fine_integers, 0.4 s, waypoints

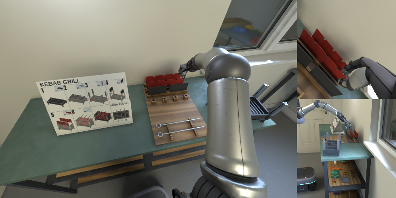R 635 -413 165, 7 -2 -100, 99 -14 7, 14, tips 13 26 104, 20 53 105, 5 52 105, -8 34 56. Base. Head -18 48. Camera 126 -26 622, 64 -21 -74, -31 -95 0
63457,-41269,16536,23248,20221,703,1403,1270,2594,10431,1957,5273,10523,522,5242,10499,-833,3365,5561,0,0,0,-3154,8378

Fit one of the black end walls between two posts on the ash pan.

63421,-41231,11549,23245,20235,750,1378,1307,2626,10414,1957,5291,10528,519,5221,10494,-832,3365,5571,-2,-20,0,-3148,8377
